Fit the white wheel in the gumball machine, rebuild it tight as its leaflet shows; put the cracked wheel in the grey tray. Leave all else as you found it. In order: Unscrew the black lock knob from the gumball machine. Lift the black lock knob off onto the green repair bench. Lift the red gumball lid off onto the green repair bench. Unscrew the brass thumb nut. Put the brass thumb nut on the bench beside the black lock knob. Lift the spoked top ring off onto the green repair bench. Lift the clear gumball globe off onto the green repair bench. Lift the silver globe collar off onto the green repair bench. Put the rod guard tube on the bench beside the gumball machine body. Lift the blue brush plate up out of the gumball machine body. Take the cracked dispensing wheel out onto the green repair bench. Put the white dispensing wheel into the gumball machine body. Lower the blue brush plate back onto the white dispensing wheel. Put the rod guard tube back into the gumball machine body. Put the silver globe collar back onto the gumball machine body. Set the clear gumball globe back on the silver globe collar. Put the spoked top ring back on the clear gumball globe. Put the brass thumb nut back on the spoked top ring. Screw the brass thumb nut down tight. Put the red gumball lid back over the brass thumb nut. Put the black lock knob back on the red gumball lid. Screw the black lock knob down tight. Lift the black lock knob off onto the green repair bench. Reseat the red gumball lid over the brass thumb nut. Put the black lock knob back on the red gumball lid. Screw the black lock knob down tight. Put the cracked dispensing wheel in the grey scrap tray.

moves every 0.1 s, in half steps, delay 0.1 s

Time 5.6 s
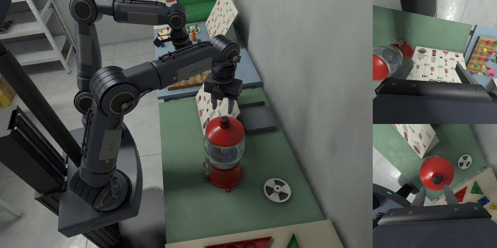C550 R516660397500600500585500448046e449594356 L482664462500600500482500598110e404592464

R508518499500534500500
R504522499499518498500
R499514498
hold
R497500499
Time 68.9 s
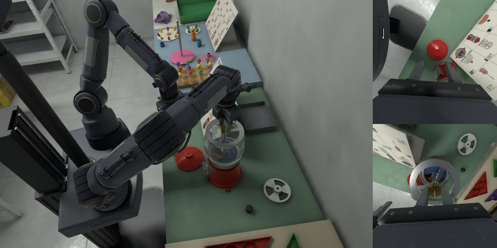C550 R518684397500600500553500415033e473610334 L469699423500600500582500558056e417595461

R496496499500584500500
R498500501500600500500
R500500500499604498500
R497500499500606500500
R497498499500604500500
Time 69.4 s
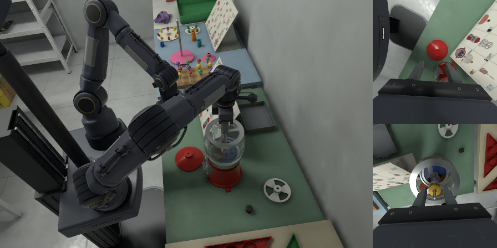C550 R518684397500600500476500403041e470606337 L469699423500600500582500558056e417595461

R497498499500606500500
R498500501500606500500
R497500499500604500500
R498498501500604500500
R497498499500606500500
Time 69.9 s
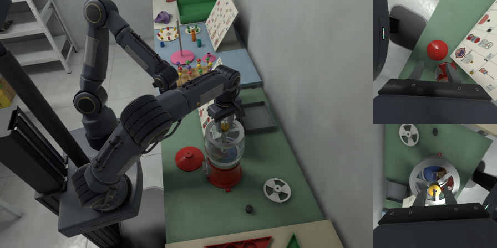C550 R518684397500600500406500467041e466603342 L469699423500600500582500558056e417595461

R497500499500604500500
R497500499500602500500
R498498501500604500500
R498498501500606500500
R497500499500604500500
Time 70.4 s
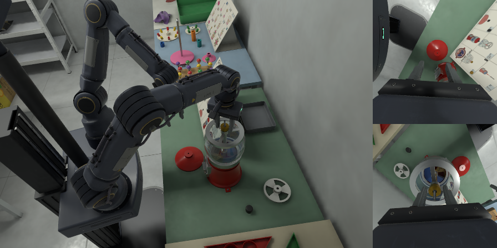C550 R518684397500600500420500559041e462601347 L469699423500600500582500558056e417595461

R497500499500606500500
R497498499500602500500
R499498498500604500500
R500500500500596500478
R498500501500560500500
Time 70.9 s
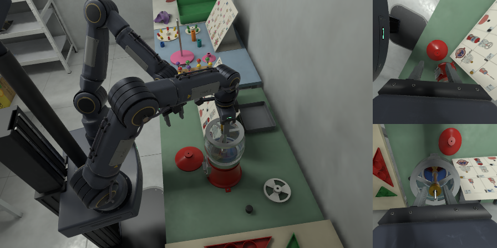C550 R518684397500600500505500600041e458599353 L469699423500600500582500558056e417595461

R497498499500512500500
R497498497500458500500
R497498499500416500500
R497498499500400500500
R497498499500396500500
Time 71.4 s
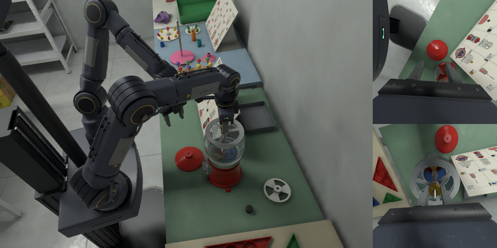C550 R518684397500600500481500598029e460600350 L469699423500600500582500558056e417595461

R497496499500394500500
R497496499500394500500
R497496499500394500500
R497496499500394500500
R497494499500394500500
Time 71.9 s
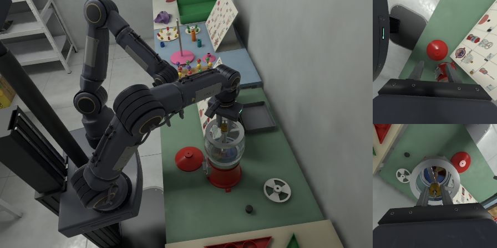C550 R518684397500600500408500539029e464602345 L469699423500600500582500558056e417595461

R497494499500394500500
R497494499500396500500
R497494499500394500500
R496492499500394500500
R496492499500396500500
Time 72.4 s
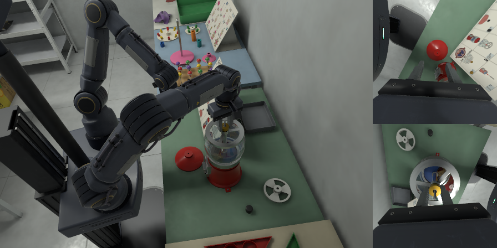C550 R518684397500600500417500444029e468604340 L469699423500600500582500558056e417595461

R497498499500396500500
R497500499500396500500
R497498499500394500500
R496498499500396500500
R496498499500396500500
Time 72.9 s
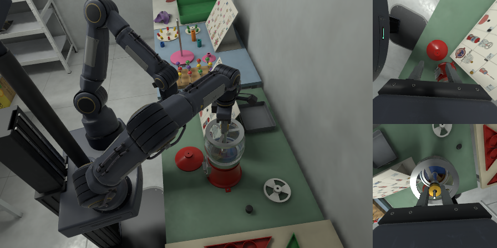C550 R518683397500600500499500400029e471608336 L469699423500600500582500558056e417595461

R496498499500402500500
R497498499500438500500
hold
R497498499498496501500
hold
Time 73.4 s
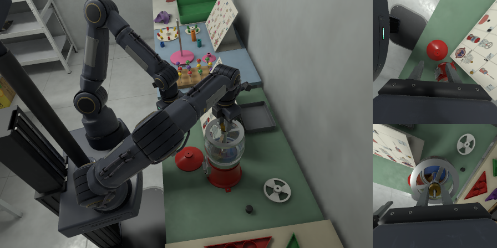C550 R518683397500600500554500416029e473610334 L469699423500600500582500558056e417595461

hold
R496480499
R497458499
R497434499
R499424496500502500500 L499498498500500500490
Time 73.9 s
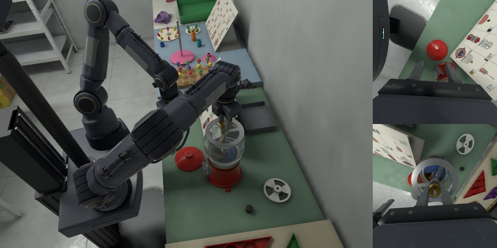C550 R518677397500600500554500416029e471608334 L469699423500600500582500558056e417595461

R505434490500510500500 L510490492500492500500
R514462479500522500500 L524480484500484500500
R529490461500540500500 L539470472500474500500
R541512445500556500500 L549462463500468500500
R545532437500566500500 L553460462500466500500
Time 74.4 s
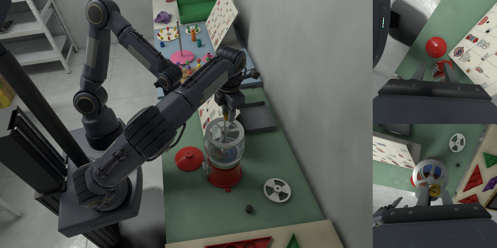C550 R523667391500600500534500406029e470607332 L475694418500600500572500569046e421596457

R546542434500574500500 L553460462500464500500
R543550438499576498500 L553460462500464500500
R542558442499578498500 L555458463500464500500
R538566450500578500500 L553458464499464498500
R534574455500580500500 L553458462499464498500
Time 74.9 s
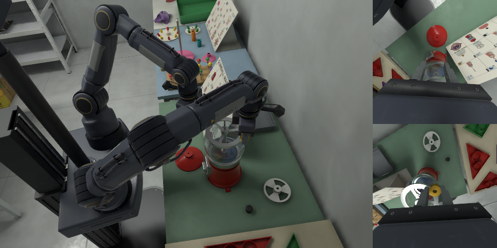C550 R535680374500600500465500406029e473610329 L491683408499600500545500589046e430598448

R525580462499578498500 L553460464500464500500
R520584466499576498500 L551460464500466500500
R520590470500576500500 L555460467500466500500
R518592473500578500500 L557462475499464498500
R518596473499580498500 L558466485499464498500
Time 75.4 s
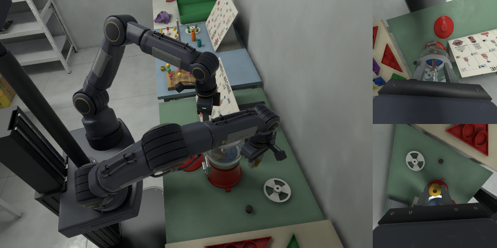C550 R542704365499600500411500454029e479617330 L506672399499600500514500599046e439604437

R519592475499578498500 L555472495500470500500
R519594475500578500500 L542488499500478500500
R518592473500576500500 L526504502499486498500
R517592474499576498500 L511514503499494498500
R517592475499576498500 L501520502
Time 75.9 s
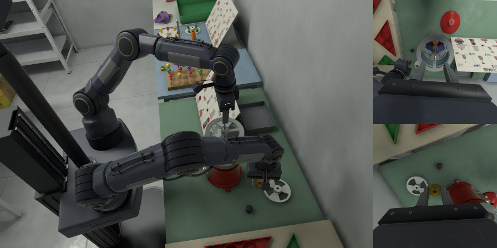C550 R548730357499600500403499525029e488630333 L518669397500600500492500600046e446610431

R517594475499574498500 L496516501
R516594478499568498500
R510584484500548500500
R506566492500524500500
R501540497499510498500
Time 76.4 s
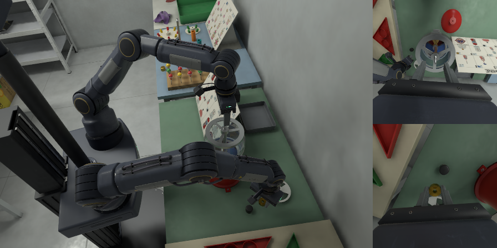C550 R552755352499600500432499574029e494647337 L518672397500600500492500600046e446610431

R497524499
R496510501
hold
hold
R498496501
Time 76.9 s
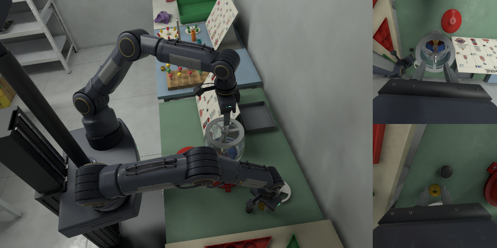C550 R553760351500600500434500575029e495650337 L518672397500600500492500600046e446610431

hold
hold
R499496503
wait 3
R496504501 L498516501500498500500
R496514501 L498534501
R498520501 L499550503
R498518501 L499554503
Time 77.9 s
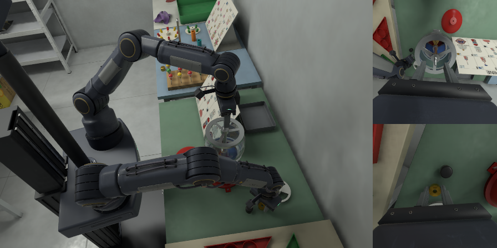C550 R552762352500600500434500575029e495652337 L518677397500600500491500600046e447611432

R498514501 L497546503
R496512499 L496536501
L496526501
L498518501
L499508503
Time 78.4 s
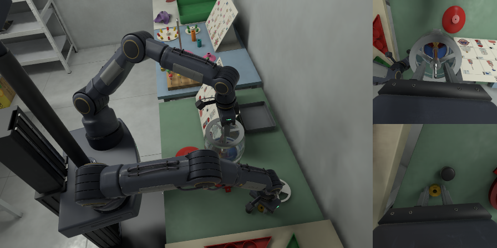C550 R552766351500600500434500575029e496654337 L518687397500600500491500600046e449613432

hold
L496498501
R498502501500500500518 L496498501500500500460
L498498501500500500460
L498498501500500500460
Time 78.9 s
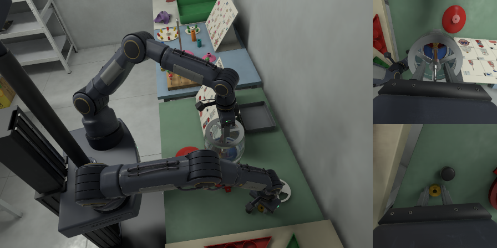C550 R552766351500600500434500575029e496654337 L518688397500600500491500600046e449613432

hold
L498498501500500500470
R498498501
hold
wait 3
R498480501 L496480501
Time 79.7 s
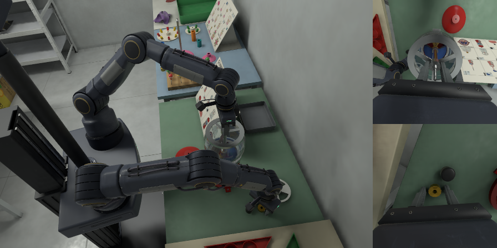C550 R552766351500600500434500575047e496654337 L518688397500600500491500600027e449613432

R498458501 L496458501
R497428503500502500500 L496432499
R495410504500508500540 L496416499
R492398507500524500540 L496406501
R489396512500538500540 L497412505
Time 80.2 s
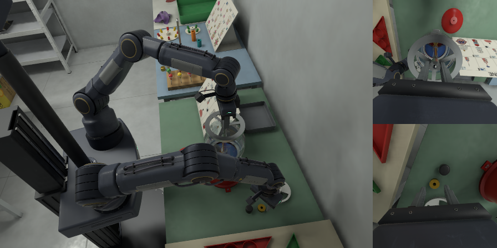C550 R552750352500600500438500578047e492639337 L518673397500600500491500600027e446610431

R489392516500550500534 L492430513
R485394518501554502500 L484454528
R483394518501556502500 L474476550
R483392518500558500500 L464494571
R482394523498556501500 L457508586
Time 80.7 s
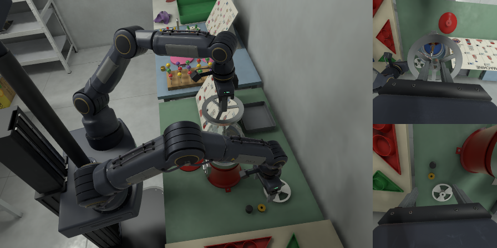C550 R549722356500600500481500598088e482620340 L514660405500600500491500600027e440605437

R480396528498554501500 L453518593
R473402534500550500500 L454532591e455478567
R467406540500548500500 L457544586
R461412549501544502500 L459554581
R455418557501538502500 L460562576
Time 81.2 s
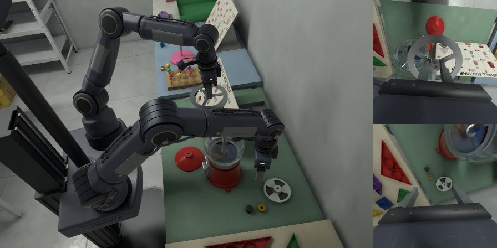C550 R542695365500600500529500596088e470607346 L503669428500600500491500600027e428598453

R451426562500532500500 L463568573
R447434568500528500500 L464570571
R445442569500524500500 L466570568
R443446571500520500500 L464570569
R445450571500516500500 L464568569
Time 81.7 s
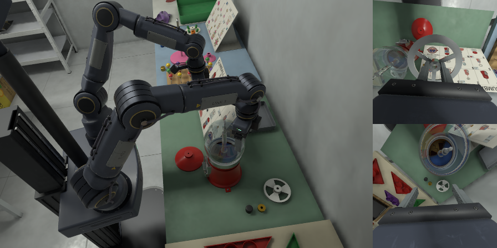C550 R529677383500600500554500584088e458599351 L494688448500600500491500600027e422598462

R450456565500516500500 L466568568
R460470551501514502500 L466570568502500499500
R469488535501508502500 L465570566
R482506521500504500500 L466572568
R490518508 L466570568
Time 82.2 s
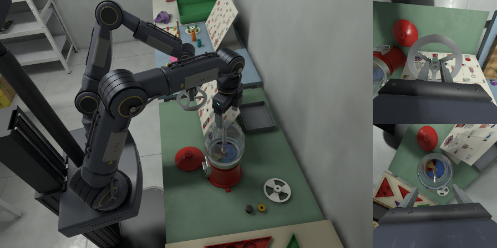C550 R519669396500600500563500577088e453597355 L485706465500600500491500600027e422601468

R496516501 L464570569
L464570569
L466568568
L466570568
L466570568
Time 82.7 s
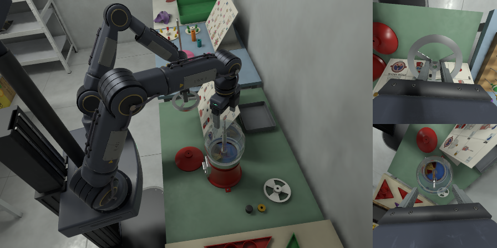C550 R518672398500600500564500577088e453597356 L476726484500600500491500600027e424608478

L466570568
L468570563
L469572559
L479566538
L489556518
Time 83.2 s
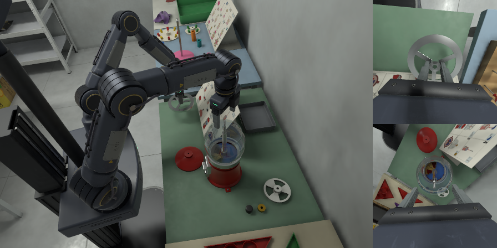C550 R518672398500600500564500577088e453597356 L467748503500600500491500600027e428624491

L496540506
L498522501
hold
hold
L499498496
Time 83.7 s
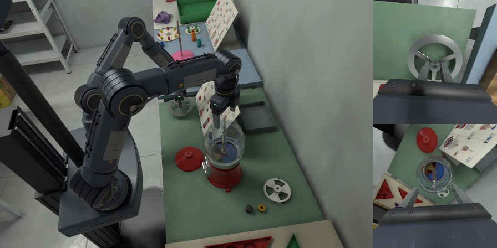C550 R518672398500600500564500577088e453597356 L466756505500600500491500600027e430628493

hold
hold
hold
R498500494 L499496498
L499494496
hold
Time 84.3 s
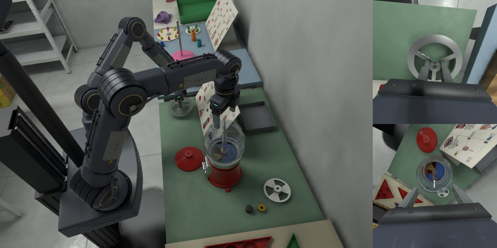C550 R518672397500600500564500577088e453597356 L466756504500600500491500600027e430628493

R499498496
hold
hold
R499514496 L499506498
R499532498 L499516498
R497548499 L499520498
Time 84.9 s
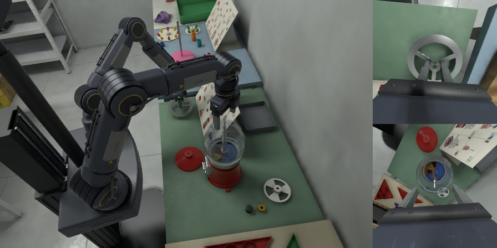C550 R518675397500600500564500577088e454597356 L466758504500600500491500600027e431630493

R497556499 L500518500
R497556497 L498516501
R499550496 L497512499
R499540496
R499532496 L499500498
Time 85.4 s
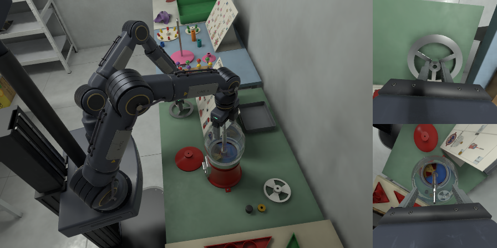C550 R518689397500600499564501577088e457600359 L466762504500600500491500600027e433633494

R497524497
R497516499502502499520 L499498498500500500519
R499506498
R499502496500500500500
hold
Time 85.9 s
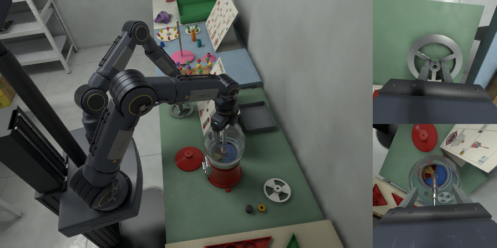C550 R518693397500600500564500577090e457600359 L467762504500600500491500600042e433633494

hold
hold
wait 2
R497480499500500500505 L497478499
R497456499 L499456496
R499428498 L500434494
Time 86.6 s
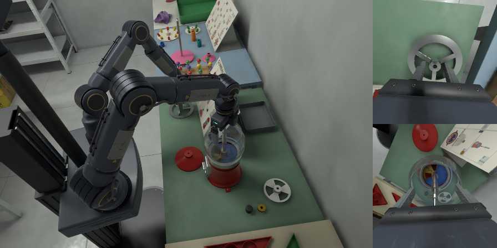C550 R518691397500600500564500577105e456600359 L466759505500600500491500600046e431629493

R499412496 L501426485500496500486
R499402498 L510430465499488498500
R499400498 L517444442499482498500
R499400496 L522456421500476500500e512462454
R499400496 L526460407500472500500
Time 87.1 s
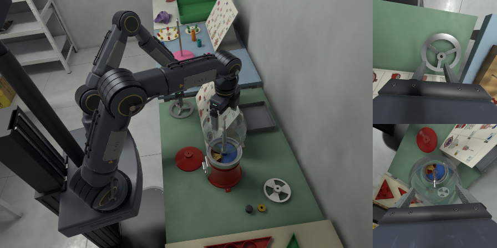C550 R518669397500600500564500577105e453596356 L469744497501600500483500599038e428618487

R499398498 L530460398500470500500
R498402494 L527460396498470501500
R494410483 L527460396497468499500
R491424467500498500500 L528460398497468499500
R490442442500496500500 L528462400497470499500
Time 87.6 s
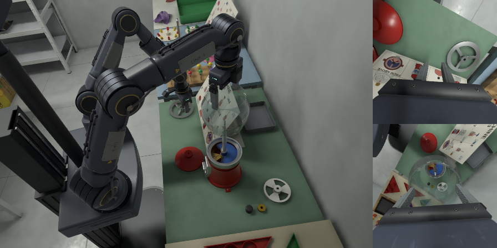C550 R517641395500600500564500577105e451595354 L477732468502600499454501589032e433607466

R486456418502496499500 L530462398498470501500
R481470403502496499500 L528462398500468500500
R479476397500494500500 L528460398499468498500
R480488395500494500500 L530460398497470499500
R481502397500494500500 L530460400497470499500
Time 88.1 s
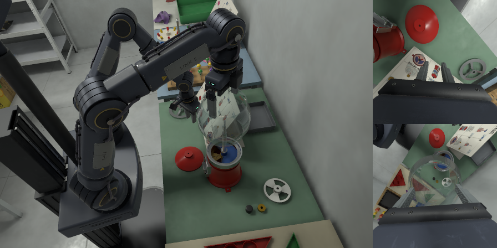C550 R513632372500600500560500580105e443590337 L485722441502600499430502571032e435602448

R483524409500492500500 L528462400497468499500
R484546425498492501500 L526462401497468499500
R487570447498492501500 L526466407498472501500
R491588467500494500500 L528474417498476501500
R494600483500494500500 L533494432497480499500
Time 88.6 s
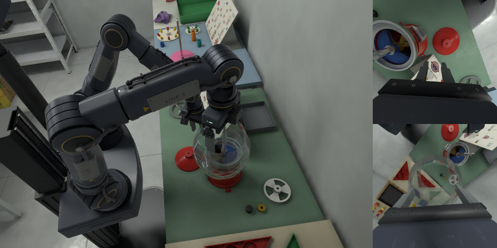C550 R510642352500600500555500584105e436588326 L493713417503600499414503551032e436601434

R496604493500494500500 L534514451497488499500
R496602499500494500500 L529526472
R496602501500496500500 L519524487499498498500
R496604501498494501500 L509514495
R496602501498494501500
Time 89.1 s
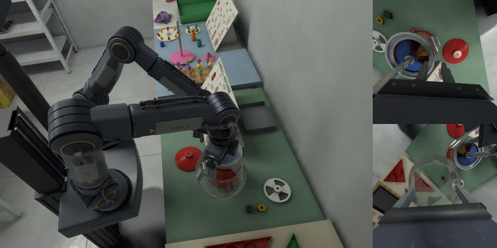C550 R510674349500600500550500587105e440589327 L501717405504600498409504542032e442607424

R497604503500494500500
R497604503
R496602501500496500500
R496604499500494500500
R498602501500494500500
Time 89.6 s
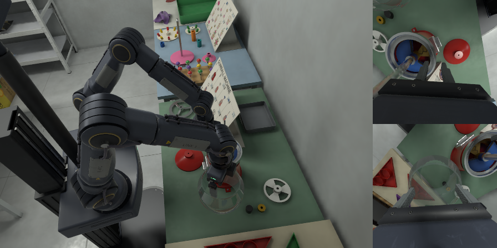C550 R510703349500600500545500589105e454595333 L501717405504600498409504542032e442607424

R498600501500494500500
R498586501
R496568501
R496542501
R496524501
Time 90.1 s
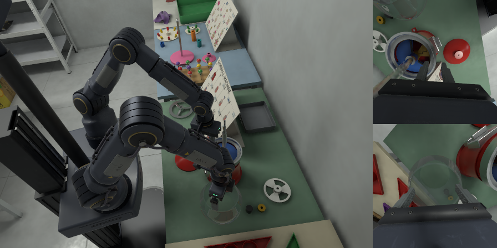C550 R510727349500600500542500591105e467604339 L501717405504600498409504542032e442607424

hold
R498500501
hold
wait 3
L497498503
hold
